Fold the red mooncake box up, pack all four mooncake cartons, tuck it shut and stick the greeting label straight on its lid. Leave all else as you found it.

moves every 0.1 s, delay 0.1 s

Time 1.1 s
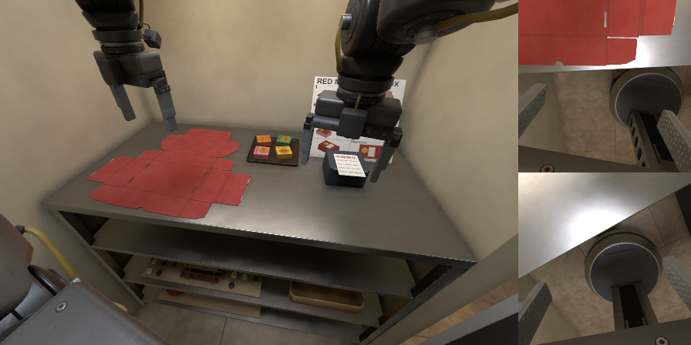C538 R536556325500600500590500457110e559475258 L443545351500600500590500457110e403479301 E525538

hold
R500499500 L500499500
R500496500e500496500 L500496500e500496500
R500491500e500491500 L500491500e500491500
R500486500e500486500 L500486500e500486500
R500483499e500483500 L500483499e500483500
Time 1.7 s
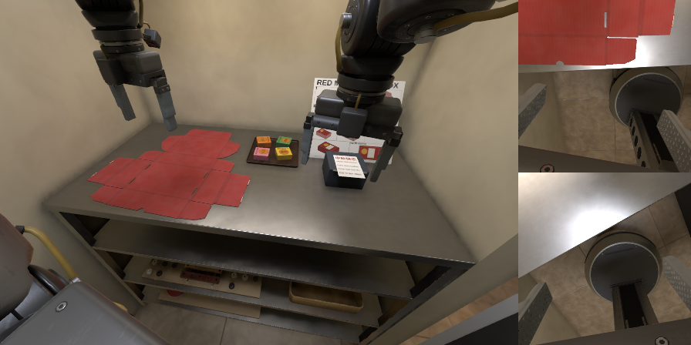C538 R536556325500600500590500457110e559476258 L443545351500600500590500457110e403480301 E525538

R500479499e500479500 L501479499e500479500
R500475499e500476499 L501475499e501476500
R500471500e499474498 L500470500e503473498
R500470500e499475498 L500470500e503473498
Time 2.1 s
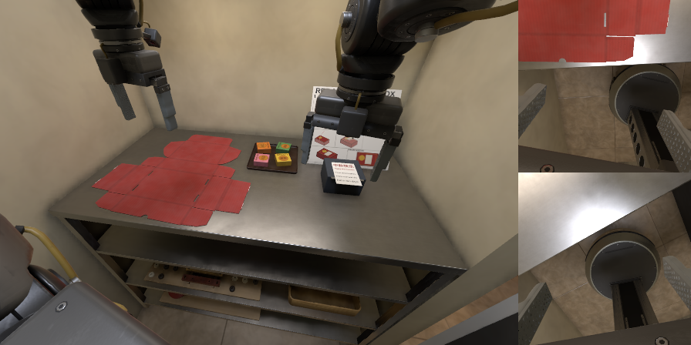C538 R536556325500600500590500457110e559476257 L443544350500600500590500457110e403480301 E525538

R500474500e499476499 L500474500e501475499
R500477500e500477500 L500477500e500477500
R500478500e500477500 L500478500e500477500
R500477500e500477500 L500477500e500477500
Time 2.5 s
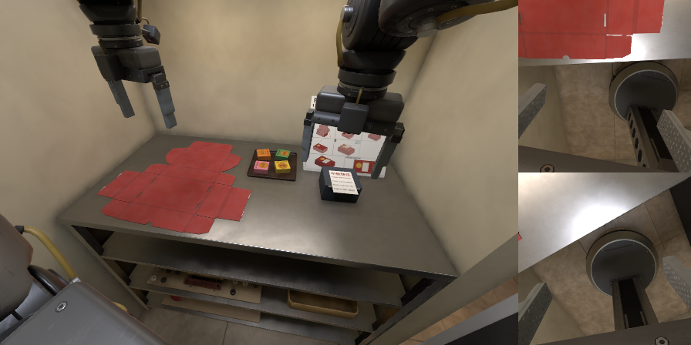C538 R536555325500600500590500457110e559476257 L443543351500600500590500457110e404479301 E525538

R501477500e501477500 L500477500e499477501
R501476500e501476500 L500476499e500477500
R500478500e501477500 L500477499e499477500
R500476500e500477500 L500476500e500476500
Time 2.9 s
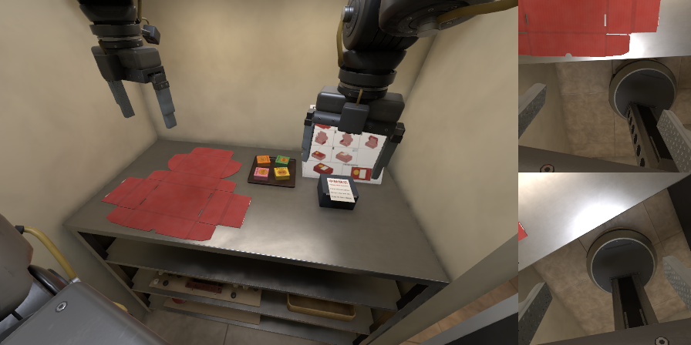C538 R536555326500600500590500457110e559476257 L443543350500600500590500457110e403479301 E525538

R500477499e500476500 L500477500e500477501
R500475499e500476499 L500476500e501476500
R500476500e500476500 L500476500e500476500
R500477500e500476501 L501476500e500476500
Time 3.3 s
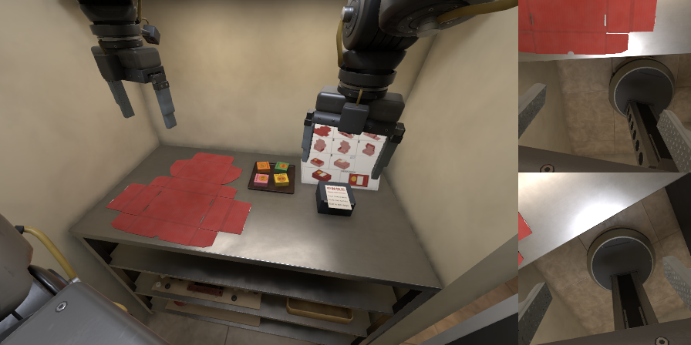C538 R536554325500600500590500457110e559476257 L443543350500600500590500457110e404479301 E525538

R500477500e500476501 L501476500e500476500
R500476500e500476500 L500476500e500476500
R500476500e500476500 L500476500e500476500
R500476499e500476500 L500476499e500477500
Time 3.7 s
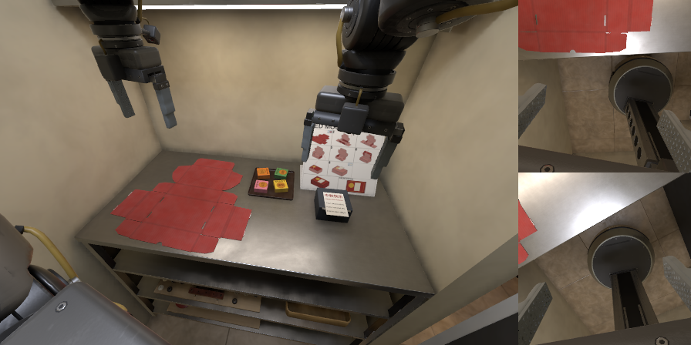C538 R536555325500600500590500457110e559476257 L443543351500600500590500457110e404479301 E525538

R500477499e500477500 L500477499e499477500
R500477500e500477500 L500477500e499477500
R500477500e500477500 L500477500e499477500
R500476500e500477500 L500476500e500476500
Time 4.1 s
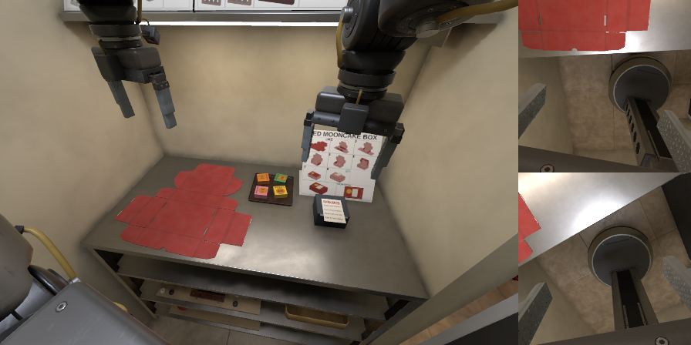C538 R536555325500600500590500457110e559476257 L443543351500600500590500457110e403479301 E525538

R501476500e500476500 L500477500e500477500
R501477500e500476500 L500477500e500476500
R500477499e500476500 L501476499e500476500
R500476499e500476500 L501475499e500476500
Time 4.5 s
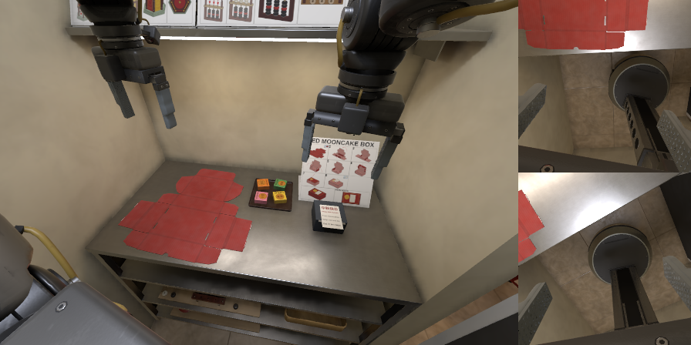C538 R536555325500600500590500457110e559476257 L443544351500600500590500457110e403479301 E525538

R500476500e500476500 L500476500e500476500
R500477500e500476501 L500477500e499477501
R500480500e501477502 L500481500e497479502
R500484500e501480502 L500484500e497482503
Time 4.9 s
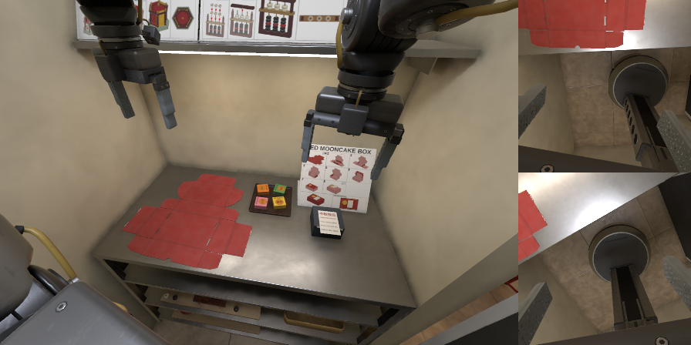C538 R536555325500600500590500457110e559476257 L443544351500600500590500457110e403479301 E525538

R500488500e501485501 L500489500e498487502
R500494500e500493500 L500493500e499493500
hold
hold
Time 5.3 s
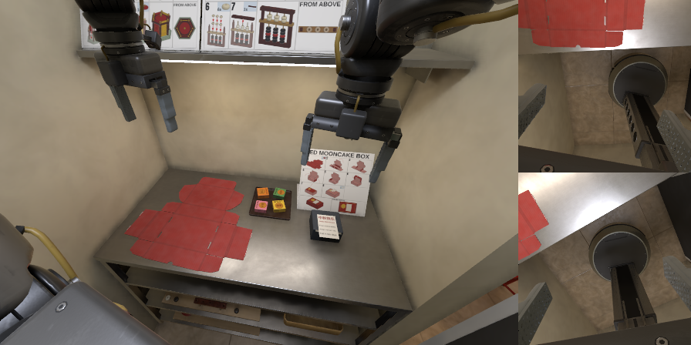C538 R536557325500600500590500457110e559475258 L443545351500600500590500457110e402479302 E525538

hold
hold
L484518506498501488460e470516497
L469537512495501477460e440538497
L462556515494502468460e421565504
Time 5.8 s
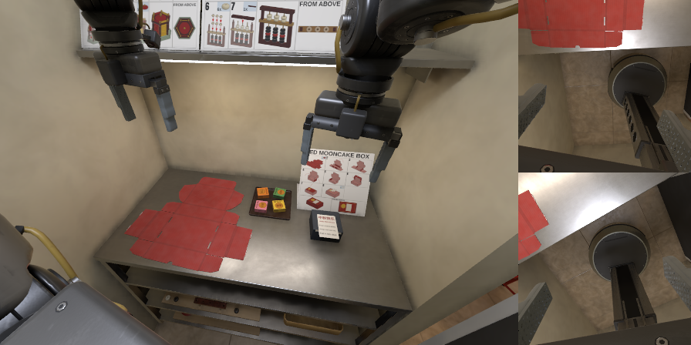C538 R536557325500600500590500457110e558475258 L442546351503600499590497457110e399480301 E525538

L469564513494503467460
L484571510495505467460
L501571505495506468460
L520570501496506469460
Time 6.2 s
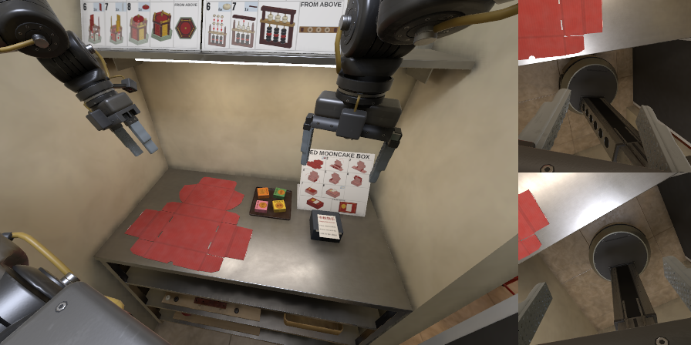C538 R536557325500600500590500457110e560475258 L432566356540591491581461456066e372509304 E525538

L534568496497506469460
L545560494497507470470
R500499499 L550549493497508470500
L549530495496509473500
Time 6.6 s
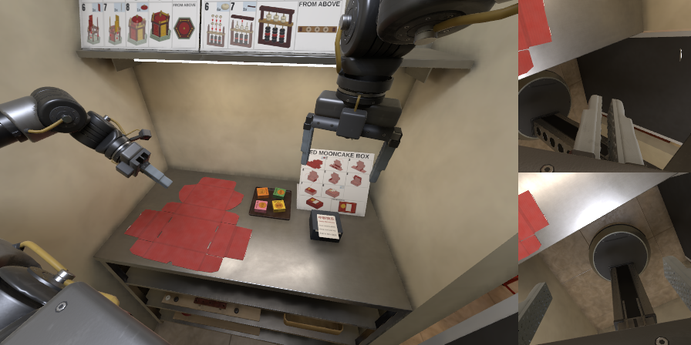C538 R536557326500600500590500457110e559475258 L440596356575563481549427453001e360551309 E525538

L549511498496510477500
L552497497497512480500
L563490493498517480500
L573489489501521482500e555531547
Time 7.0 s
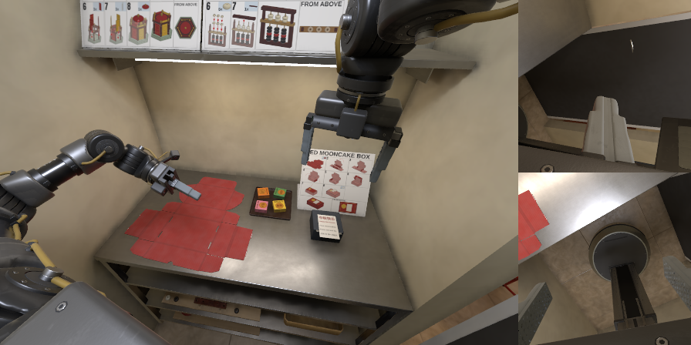C538 R536556325500600500590500457110e560475257 L460603354588535467517414453000e370578318 E525538

L577496487509524487500e560511551
L574507486517524492500e562498549
L565516484522523496500e559488544
L555522483523521500500e554480538
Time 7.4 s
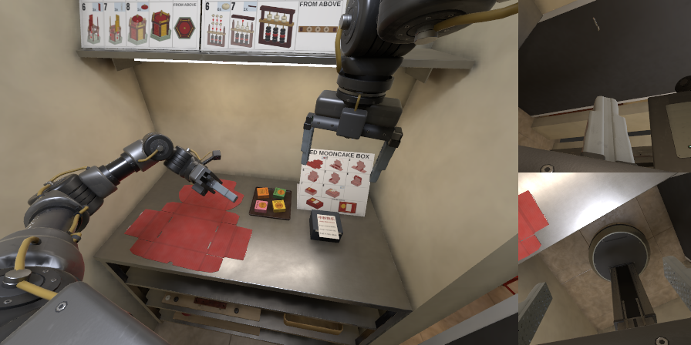C538 R536556325500600500590500457110e559475257 L487602349580523444485418445000e392585336 E525538

L543532482521518507500e548478530
L535541482519514515500e546480524
L528549482518510522500e545481520
L523552484519506525500e545482518
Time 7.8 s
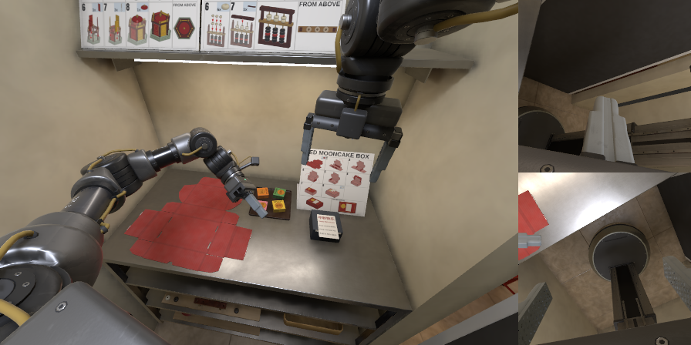C538 R536556325500600500590500457110e559475258 L506613343561545435474434430000e412578349 E525538

L516551488520505526500e544480514
L510547494522504525500e544482511
L503541501524504523500e544478510
L498536508526504521500e543474508
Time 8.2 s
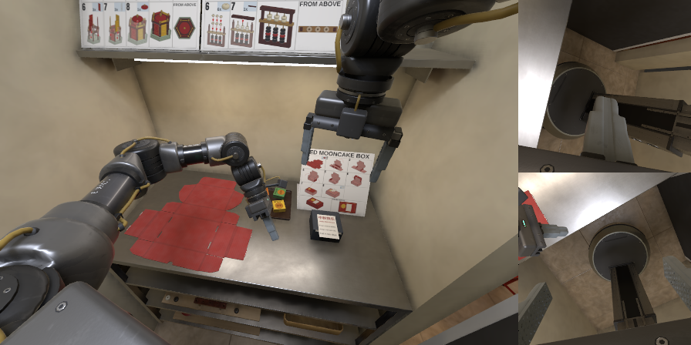C538 R536556325500600500590500457110e559475258 L513633338536576447487447416000e429571355 E525538

L494529516527503519500e539469505
L491524522528503517500e539467503
L489517529529504515500e538468502
L489510529527504513500e533473500
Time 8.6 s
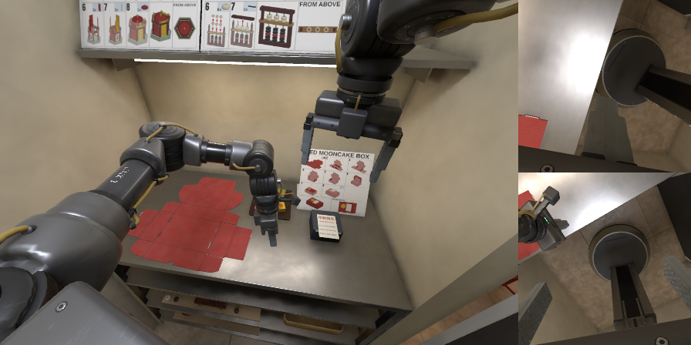C538 R536556325500600500590500457110e559475258 L512644342515595472493472404000e445561357 E525538

L493503519517503508500e521483499
hold
L499500501
hold
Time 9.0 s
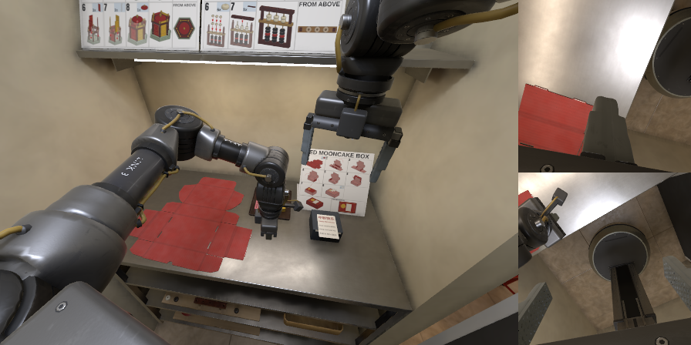C538 R536556325500600500590500457110e559475258 L508648351500600500491500400000e453553357 E525538

hold
hold
hold
L501500499
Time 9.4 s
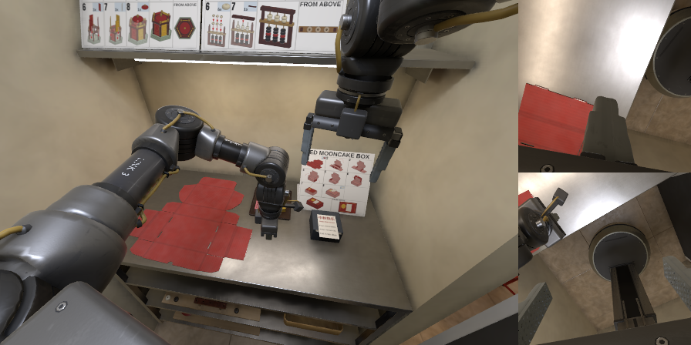C538 R536556325500600500590500457110e559475258 L508648351500600500490500400000e454554357 E525538

L501500499
hold
hold
hold
